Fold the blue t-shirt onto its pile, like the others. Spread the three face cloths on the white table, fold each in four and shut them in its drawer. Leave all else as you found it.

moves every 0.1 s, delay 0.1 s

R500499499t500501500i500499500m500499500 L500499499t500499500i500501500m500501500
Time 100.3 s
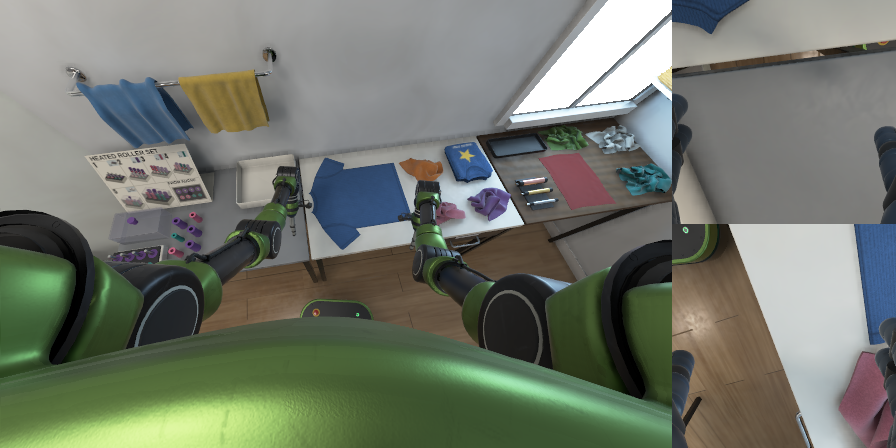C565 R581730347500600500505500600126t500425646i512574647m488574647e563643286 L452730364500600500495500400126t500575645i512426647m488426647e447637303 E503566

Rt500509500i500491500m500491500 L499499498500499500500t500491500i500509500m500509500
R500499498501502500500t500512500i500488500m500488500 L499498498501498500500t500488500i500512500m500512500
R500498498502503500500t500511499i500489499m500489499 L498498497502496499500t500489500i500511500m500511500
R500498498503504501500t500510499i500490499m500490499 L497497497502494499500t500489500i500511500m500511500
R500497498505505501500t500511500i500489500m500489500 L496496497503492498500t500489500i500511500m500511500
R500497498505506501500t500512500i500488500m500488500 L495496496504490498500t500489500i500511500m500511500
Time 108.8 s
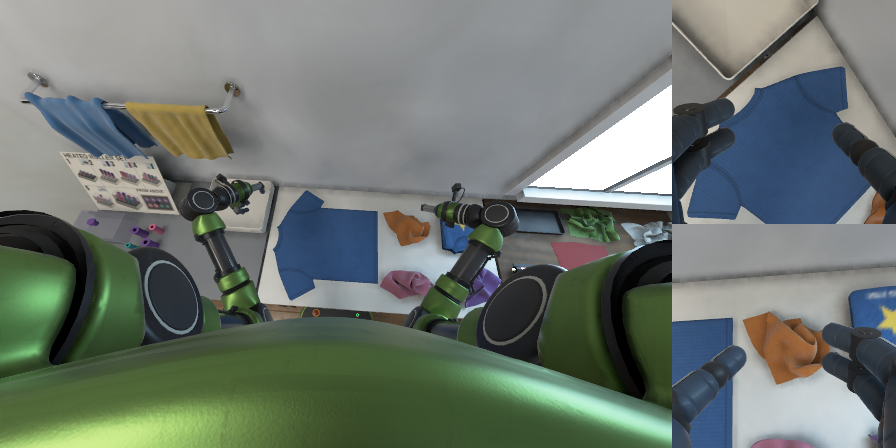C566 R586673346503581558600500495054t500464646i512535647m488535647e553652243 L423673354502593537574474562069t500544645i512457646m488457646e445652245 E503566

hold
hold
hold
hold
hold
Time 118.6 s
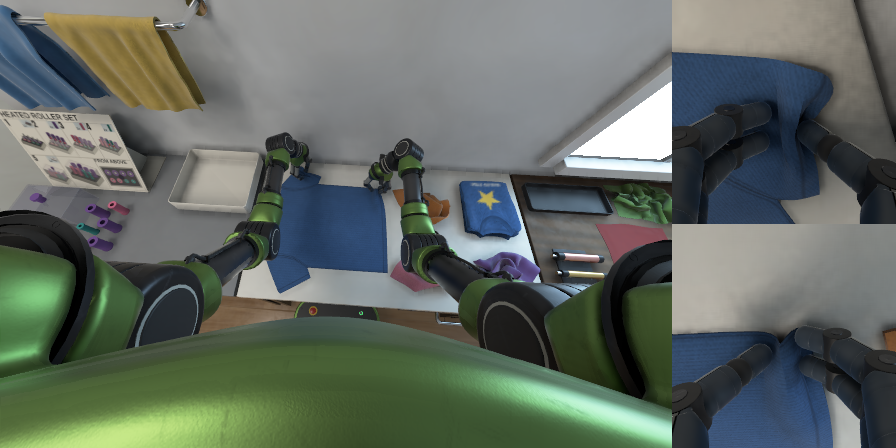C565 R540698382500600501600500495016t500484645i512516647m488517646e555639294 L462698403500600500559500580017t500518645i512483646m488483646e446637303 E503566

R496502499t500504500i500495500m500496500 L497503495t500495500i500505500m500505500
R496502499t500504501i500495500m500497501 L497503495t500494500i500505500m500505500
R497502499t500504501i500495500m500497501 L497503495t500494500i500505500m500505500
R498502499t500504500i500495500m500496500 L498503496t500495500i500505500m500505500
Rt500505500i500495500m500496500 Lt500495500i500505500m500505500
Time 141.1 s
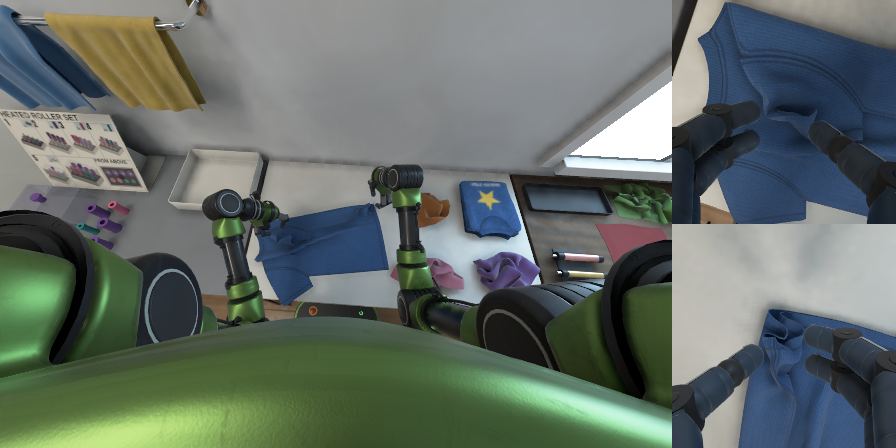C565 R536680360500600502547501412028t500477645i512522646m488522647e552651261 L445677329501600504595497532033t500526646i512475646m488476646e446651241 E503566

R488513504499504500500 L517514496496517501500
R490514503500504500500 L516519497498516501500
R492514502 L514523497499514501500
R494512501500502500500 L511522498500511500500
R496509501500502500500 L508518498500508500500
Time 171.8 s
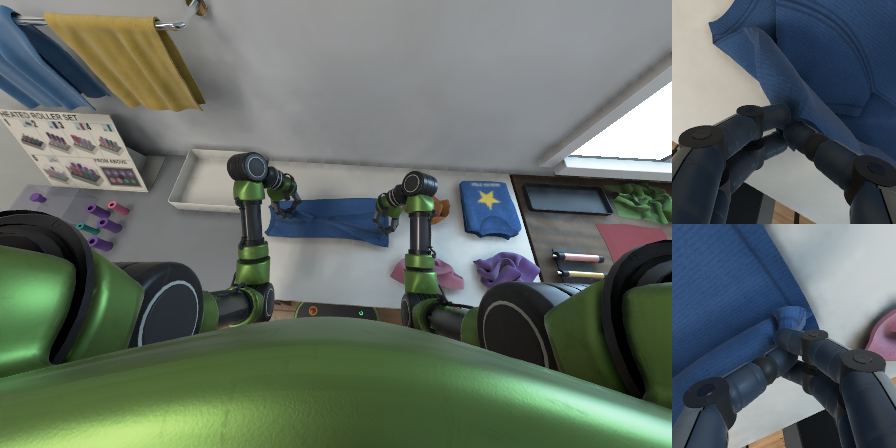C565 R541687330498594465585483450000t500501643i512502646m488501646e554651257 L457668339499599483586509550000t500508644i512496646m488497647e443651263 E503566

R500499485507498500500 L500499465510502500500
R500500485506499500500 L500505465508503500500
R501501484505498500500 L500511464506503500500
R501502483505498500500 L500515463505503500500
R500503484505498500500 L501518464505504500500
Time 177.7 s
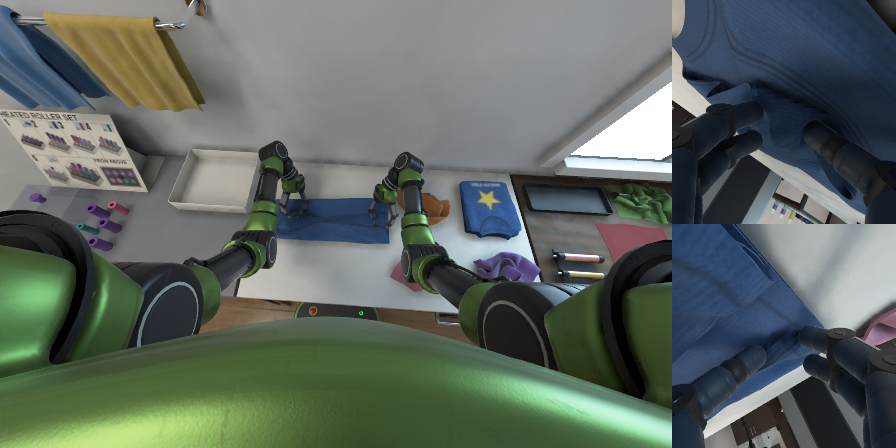C565 R543696341496570428583462458027t500477646i512520647m488522647e556642288 L457695352496572431581542540030t500523645i512476647m488476646e444640297 E503566

Lt500507501
hold
Lt500506501
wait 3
Rt500499500 Lt500506502
hold
R500498500 L501500500
R500497501501500500500 L501499502501500501500
R500494504503500500500 L501496504503500500500
R501492505505500500500 L501493507505500500500
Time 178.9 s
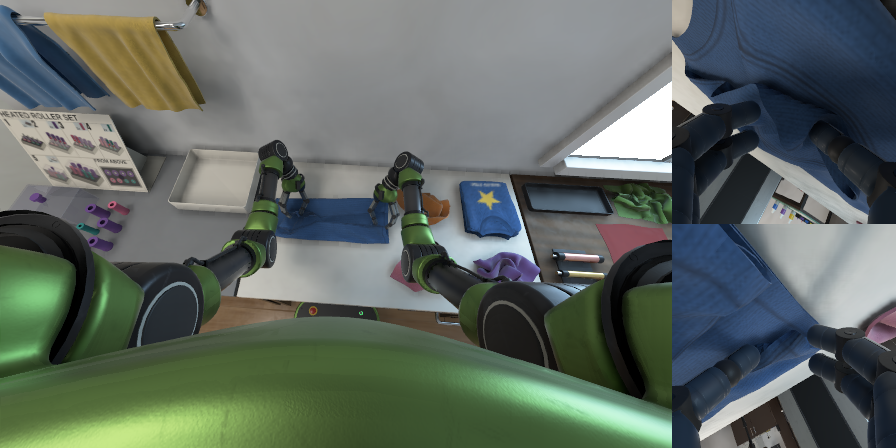C565 R543696342496570429583462458034t500474646i512524646m488525647e556642288 L458694353496572431581542540034t500527646i512475647m488475646e444640298 E503566

R502490507507500500500 L500490508507500500500
R503488507508500500500 L500487508509500500500t500501500
R503487506510500499500 L500486505510500500500t500498499
R504486505513501499500 L499485502512499499500t500495499
R505486504515501499500 L497486499514499499500
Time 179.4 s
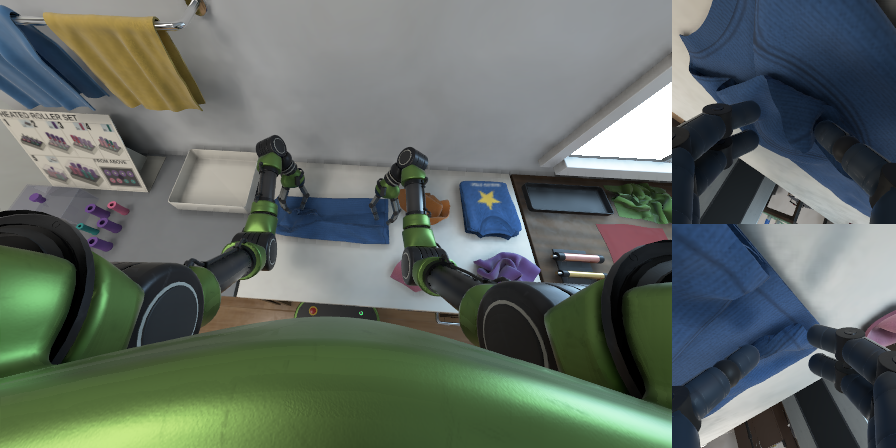C565 R544692345496577437582467454034t500474646i512524646m488525647e556643286 L458690356496580440582537544038t500530646i512475647m488475646e444641295 E503566

R506486502517501499500 L493485498516499499500
R508485502518501498500 L489486498517499500500
R509486501518502498500 L486486498517499500500
R511486501518502498500 L482486498517499499500
R512486501518501499500 L479486497517499499500
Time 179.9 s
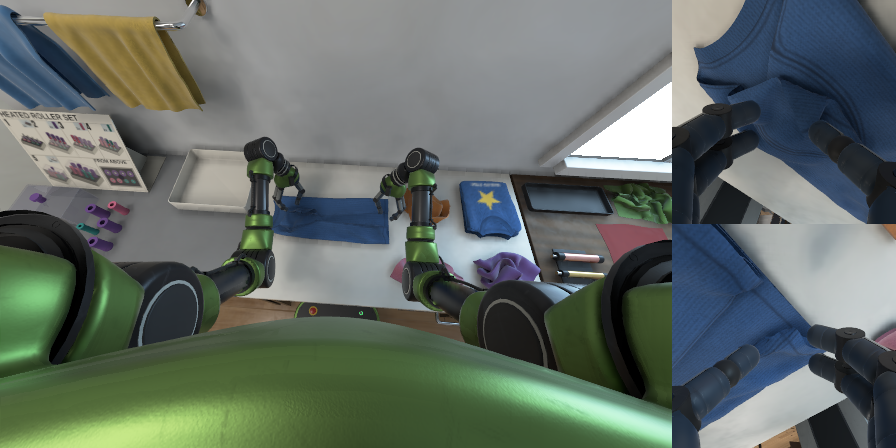C565 R547686348497591460581478445034t500474646i512524646m488525647e556647276 L454684357498592461581524553034t500526646i512475647m488475646e443646284 E503566

R514486500518501499500 L476486497517499499500
R515486499518501499500 L474487497517499500500
R515487498517501498500 L474488497516500500500
R513488498515501498500 L475489497515500500500
R511491498512501499500 L479491497512500500500
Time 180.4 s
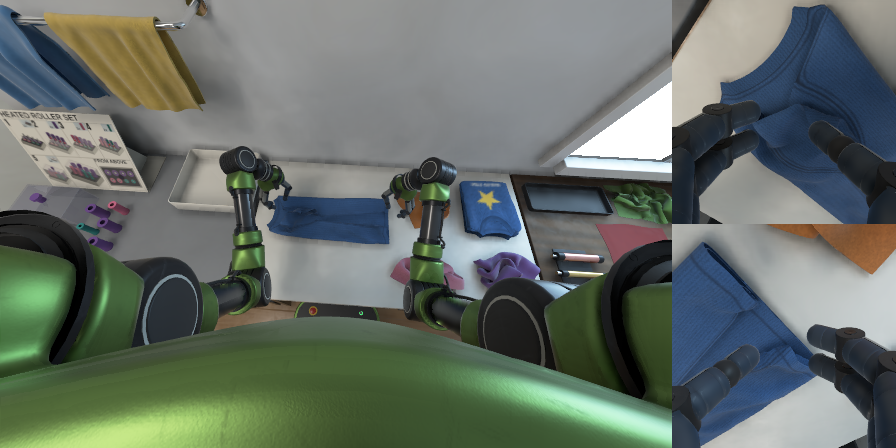C565 R553680349499599487579493439034t500474646i512524646m488525647e556650264 L443678357500599488581508559034t500526646i512475647m488475646e441650273 E503566

R508493498509501499500 L484494498508499500500
R506496499 L490496499505499500500
hold
R501499499501500500500
hold
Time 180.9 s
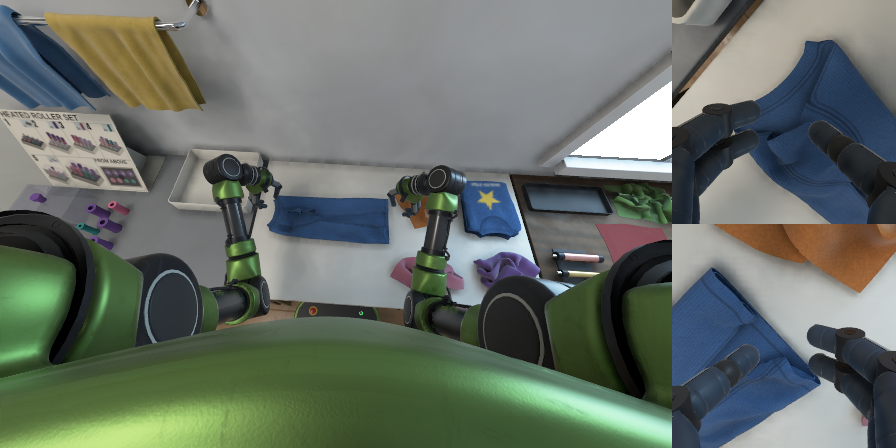C565 R557677349500600500579500438034t500474646i512524646m488525647e556651259 L437676357500600500580500560034t500526646i512475647m488475646e440651267 E503566

hold
hold
hold
L501500500500501500500 B500500501
L502500501 B500499503
L504500502500501500500 B500499505
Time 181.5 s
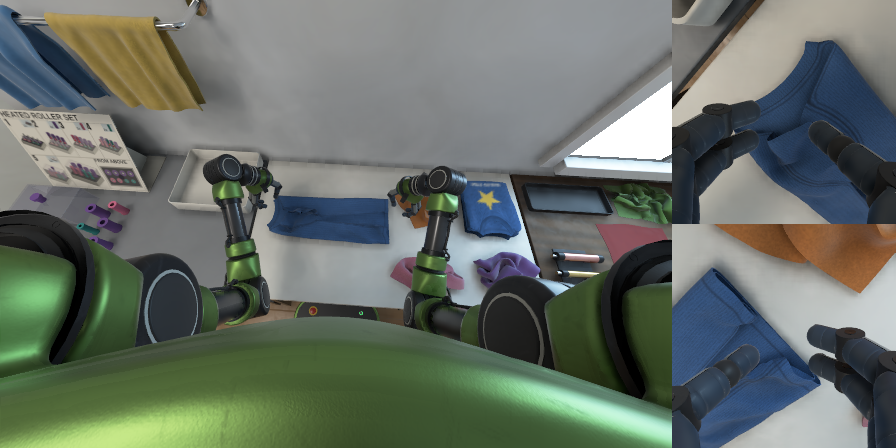C565 R557677349500600500579500438034t500474646i512524646m488525647e556651258 L437676357500600500580500560034t500526646i512475647m488475646e440651267 E503566

L505499502500501500500 B499499506
L506499503500502500500 B499499507
L507499503500502500500 B499498508
L508500505500502500500 B499498509
L509500506500503500500 B499498511
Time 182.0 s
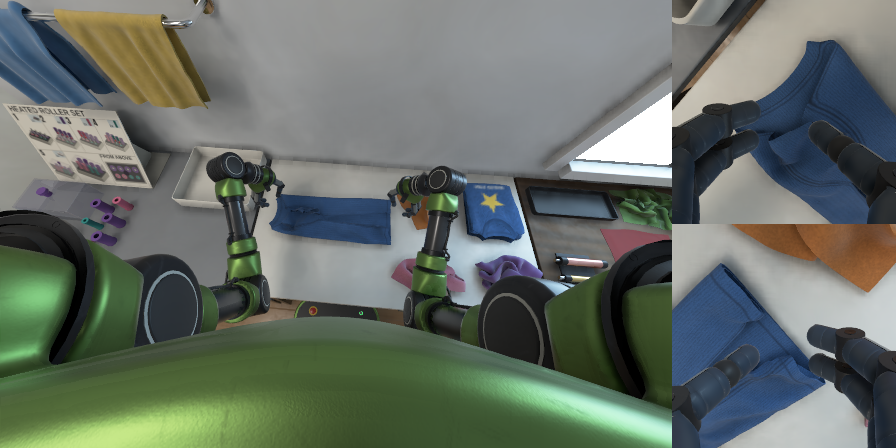C565 R557677349500600500579500438034t500474646i512524646m488525647e556651258 L439676358500600500582500558034t500526646i512475647m488475646e440650269 E503566

L510499506500503500500 B500497512
L511499507500503500500 B499497513
L513499507500503500500 B499497514
L513499507500504500500 B499497515
L514499508501504500500 B499497516
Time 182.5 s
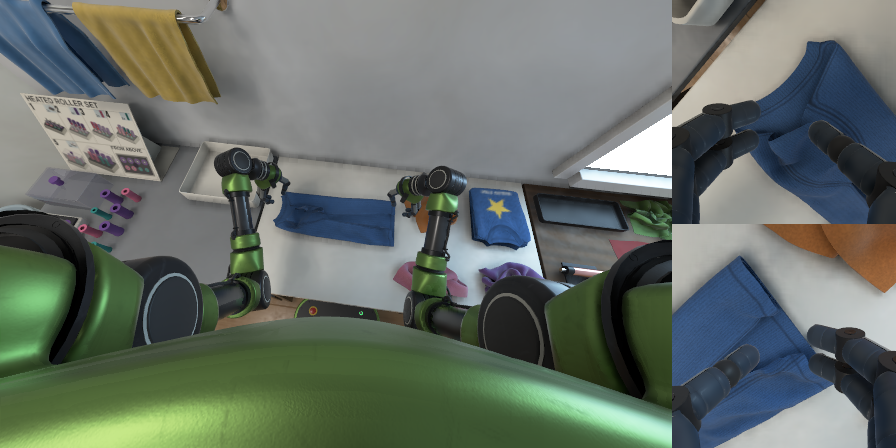C565 R556677349500600500579500438034t500474646i512524646m488525647e556651258 L444676362500600500584500554034t500526646i512475647m488475646e441650272 E503566

L515499509501504500500 B498496518
L516500509500505499500 B498496519
L518499508500505499500 B499496519
L519499509500505500500 B499496519
R500500500 L519500510500505500500 B498495521
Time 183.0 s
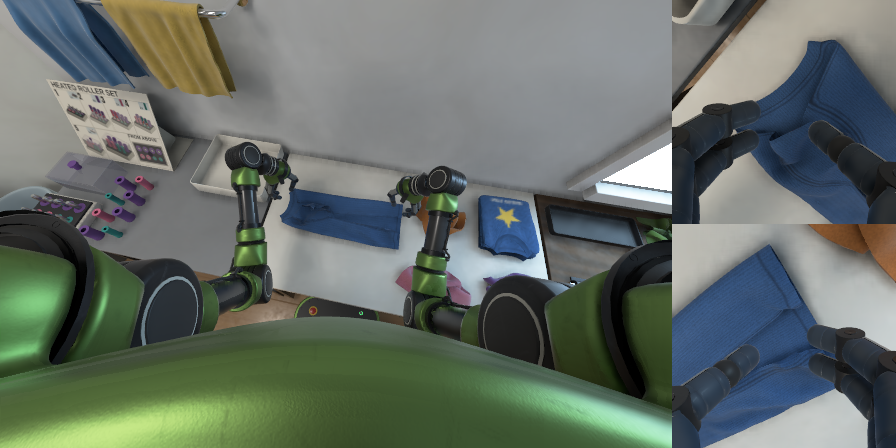C565 R556677349500600500579500438034t500474646i512524646m488525647e556651258 L451676366500600500588500548034t500526646i512475647m488475646e442649276 E503566

L520499509500505500500 B498495522
L521499509501505500500 B499496522
L521499509501505500500 B499496522
L521500509500506500500 B498495523
L522499509500506499500 B498495524
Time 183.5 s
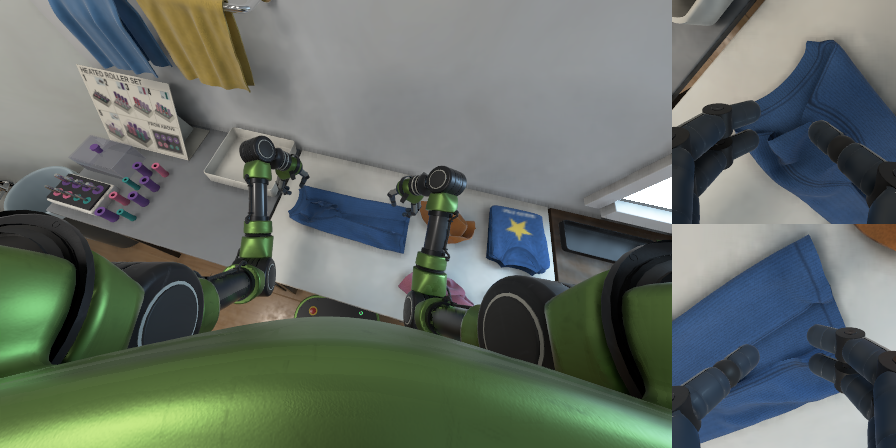C565 R556677349500600500579500438034t500474646i512524646m488525647e556651258 L460676371500600500591500541034t500526646i512475647m488475646e444647281 E503566

L524499507500506499500 B498495524
L524499508500506500500 B498495524
L524499507500506500500 B498495524
L524499507500506500500 B498495524
L524499507501506499500 B498495524
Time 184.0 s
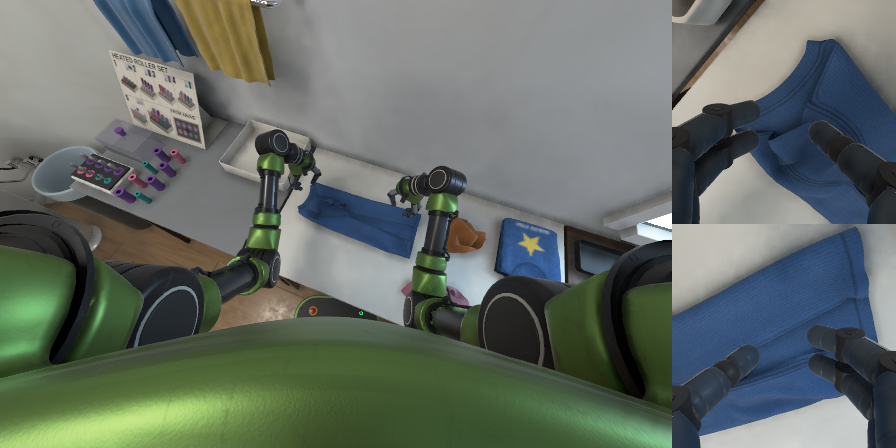C565 R556677349500600500579500438034t500474646i512524646m488525647e556651258 L471676375500600500595500532034t500526646i512475647m488475646e447645287 E503566

L524499506501506500500 B498495524
L524499506500506500500 B498494524
L524499505500506500500 B498494524
L525499505500506499500 B499495524
L524499504500506499500 B499496524
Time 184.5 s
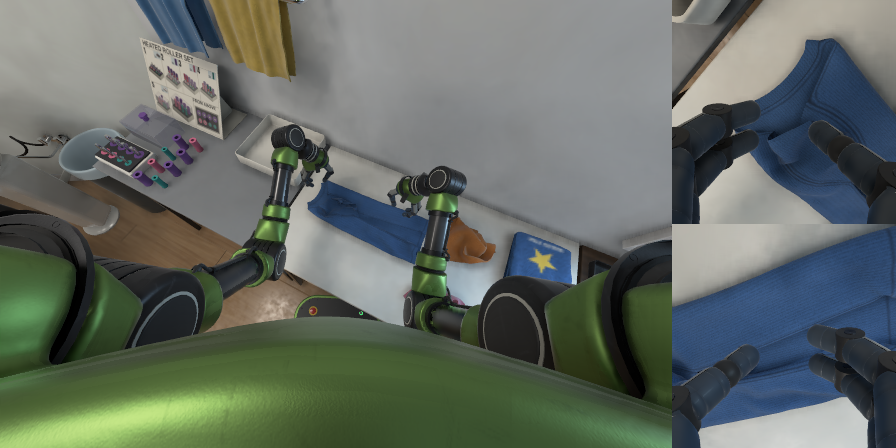C565 R557677349500600500579500438034t500474646i512524646m488525647e556651258 L482676378500600500597501523034t500526646i512475647m488475646e450643292 E503566

L523500504500506500500 B498495523
L522499503500505500500 B498495523
L523499502501505500500 B498495522
L523499502501505500500 B498496521
L522499502500505500500 B498496521
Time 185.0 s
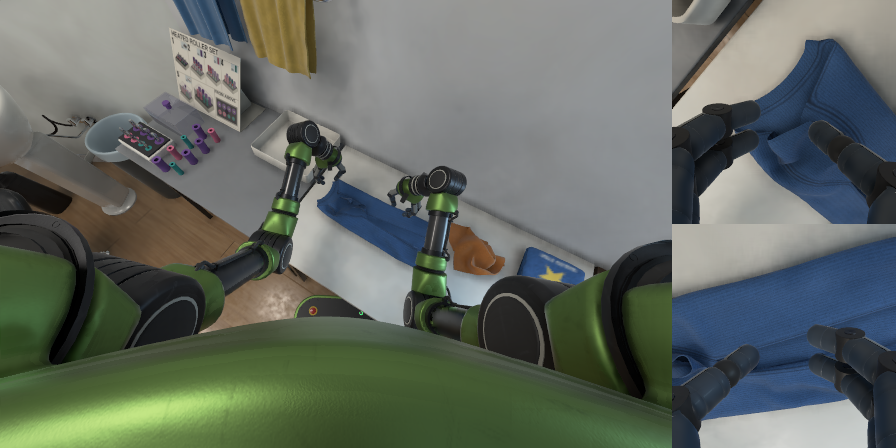C565 R556677349500600500579500438034t500474646i512524646m488525647e556651258 L493676380500600500599500514034t500526646i512475647m488475646e455640296 E503566

L520499501500505499500 B499496520
L519499501500505499500 B499496519
L519499501500505499500 B499496518
L518499500500504500500 B499496517
L516499499500504500500 B499496516
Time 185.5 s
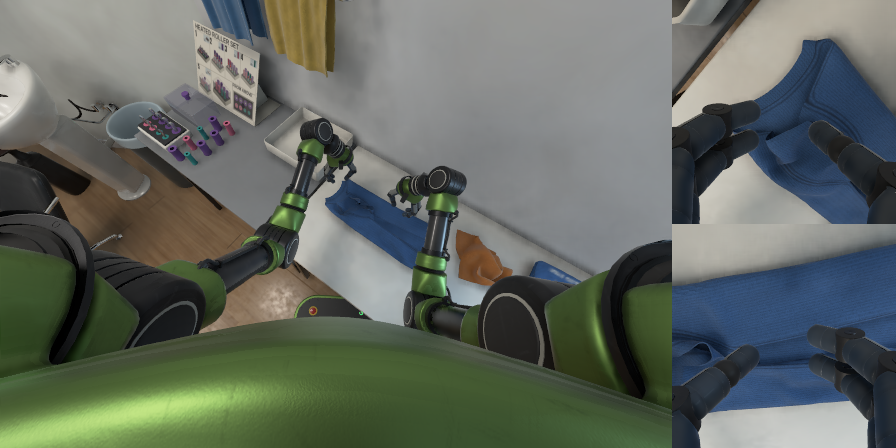C565 R556677349500600500579500438034t500474646i512524646m488525647e556651258 L502676381500600500600500506034t500526646i512475647m488475646e459638299 E503566

L516499499500504500500 B498497515
L514499500500504500500 B498497515
L513500499500503500500 B499497513
L512499499501503500500 B500498512
L511499499 B499498511
